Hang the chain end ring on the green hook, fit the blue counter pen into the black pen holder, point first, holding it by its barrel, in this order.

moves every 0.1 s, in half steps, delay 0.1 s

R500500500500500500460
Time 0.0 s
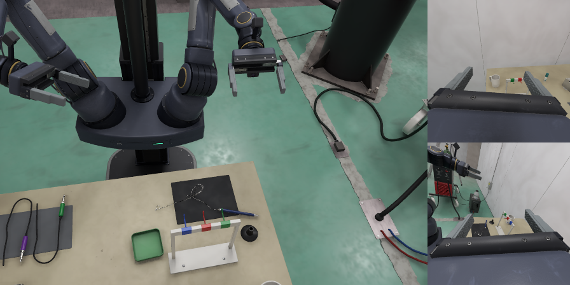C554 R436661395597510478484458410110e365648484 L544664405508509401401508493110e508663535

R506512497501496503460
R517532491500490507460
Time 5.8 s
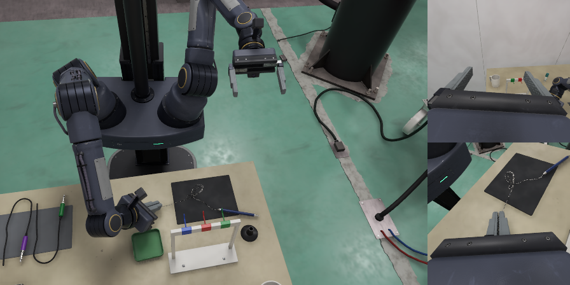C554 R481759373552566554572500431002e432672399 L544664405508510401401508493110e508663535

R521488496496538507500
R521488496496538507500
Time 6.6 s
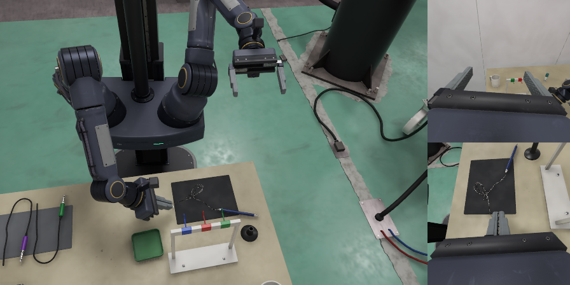C554 R490754370565575516524501403002e434658413 L544664405508510401401508493110e508663535

R517488494496540507500
R516486496496538507500
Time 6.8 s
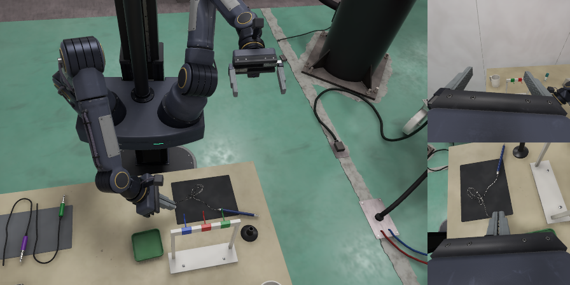C554 R492753369564577506509500400002e435655418 L544664405508510401401508493110e508663535

R516488496495538509500
R516486496495538509500
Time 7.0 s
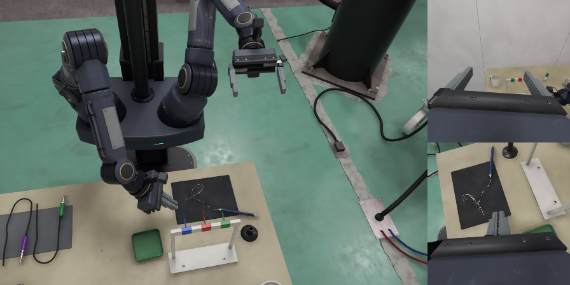C554 R494752369562578496495498400002e436652422 L544664405508510401401508493110e508663535

R515486495496538507500
R516486493494540506500
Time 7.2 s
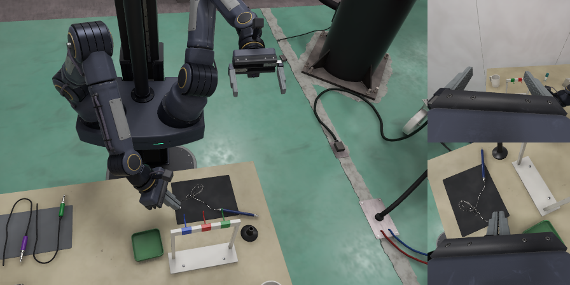C554 R495751368558580486481496402002e438651428 L544664405508510401401508493110e508663535

R517486494493538505500
R521484496492538502500
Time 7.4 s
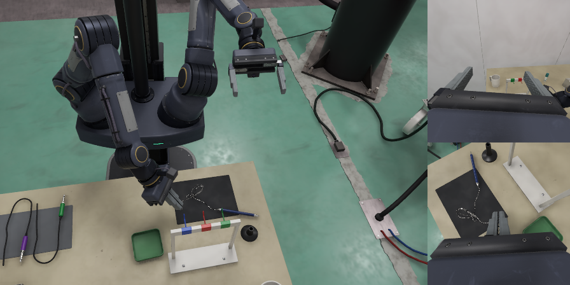C554 R497749367554581476467494406002e441649433 L544664405508510401401508493110e508663535

R521482496489538498500
R522482494487538495500
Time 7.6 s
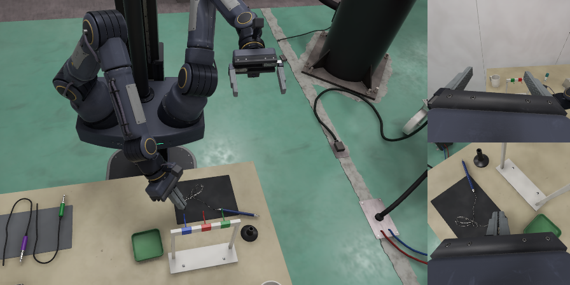C554 R500748367549580467454491411002e445649439 L544664405508510401401508493110e508663535

R523480492484534491500
R527476493482532487500
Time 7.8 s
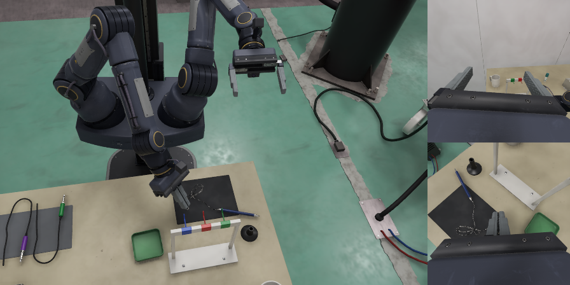C554 R502746366546577456443488419002e449650444 L544664405508509401401508493110e508663535

R524478495482530487500
R519482495481524489500e474490478
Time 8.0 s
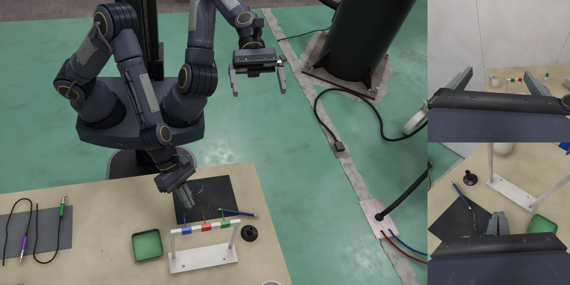C554 R505743365544572446433486427002e450650448 L544664405508509401401508493110e508663535

R520482498482518487500e458488453
R519476495483514486500
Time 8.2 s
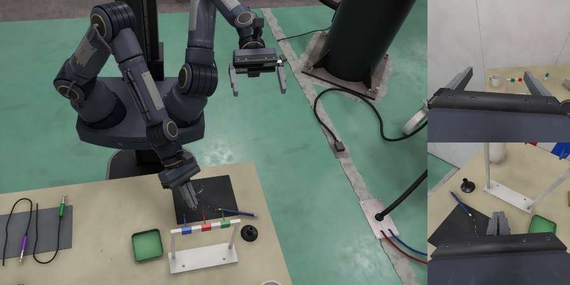C554 R508742365542566438427484434002e449649447 L545664405508509401401508493110e508663535

R521476496481514485500
R526474494477516480500
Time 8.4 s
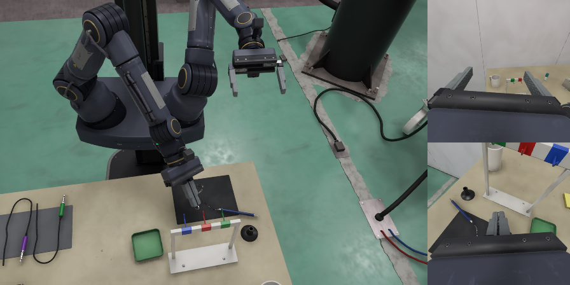C554 R510740364542560432423484438002e445648442 L544664405508509401401508493110e508663535

R528472495472516477500
R528472495472516477500
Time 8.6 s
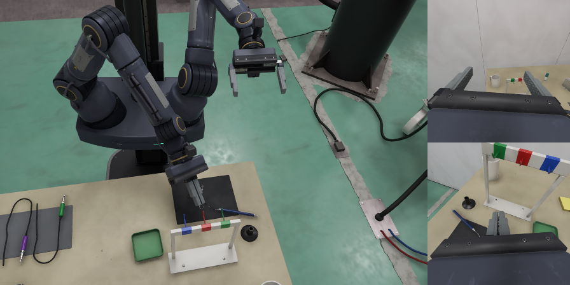C554 R513737364541550424418485445002e445649440 L544664405508509401401508493110e508663535

R527472497472516477500
R527470497472518477500
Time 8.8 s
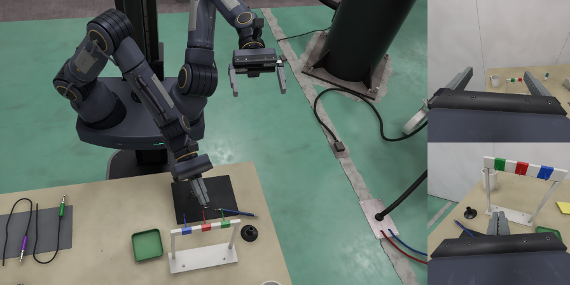C554 R516734363541539417414487451002e448651439 L544664405508509401401508493110e508663535

R524470498472518477500
R524470498472518477500
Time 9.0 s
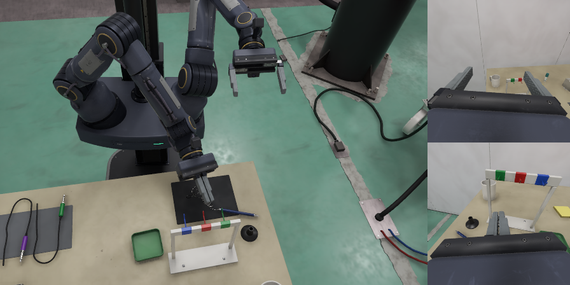C554 R519731363538527411410490458002e453654440 L544664405508510401401508493110e508663535

R520460493475520479500
R517444487479522481500e536524521
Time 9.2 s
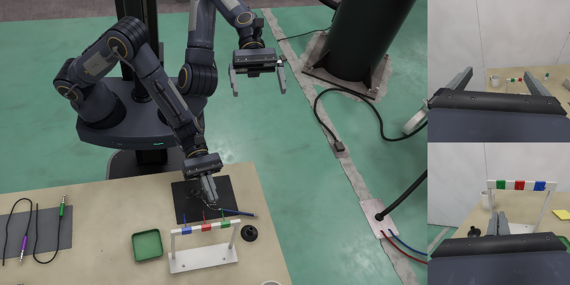C554 R522728362533515407406494465002e458657441 L544664405508510401401508493110e508663535

R510440483485520487500
R503448483492516491500
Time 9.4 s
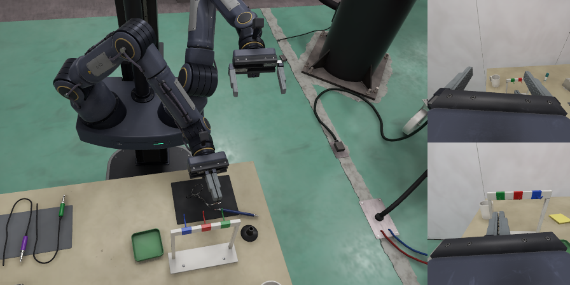C554 R523721361526506404404498473002e462660444 L544664405508510401401508493110e508663535

R498468487498510496500
R499484495
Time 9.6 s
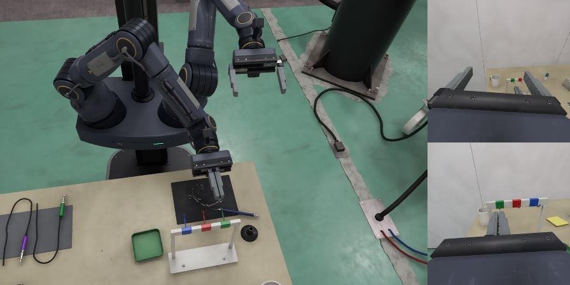C554 R524717359521504402402500479002e463660444 L544664405508509401401508493110e508663535

hold
hold
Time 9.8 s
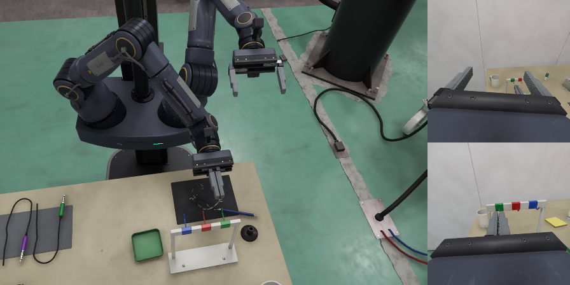C554 R524716358520504402402500480002e462660444 L544664405508509401401508493110e508663535

hold
hold
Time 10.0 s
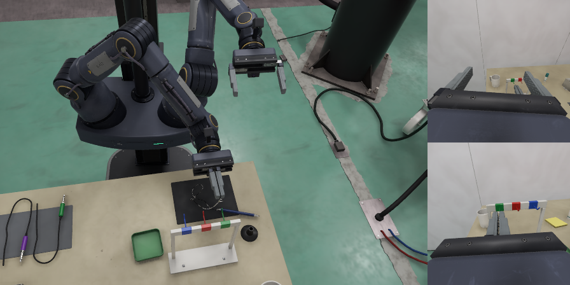C554 R524716359521504402402500479002e462660444 L544664405508509401401508493110e508663535

hold
R496500500
